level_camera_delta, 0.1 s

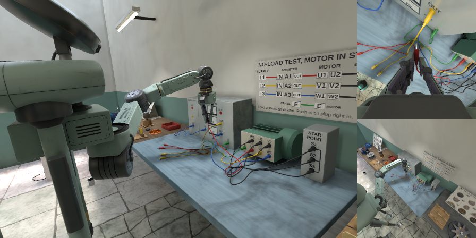R 143 243 982, 5 99 10, 90 0 -44, 11. Base. Camera 437, -2 23 97, 100 8 0

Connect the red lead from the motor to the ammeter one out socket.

R506478518500527500489 B500500500
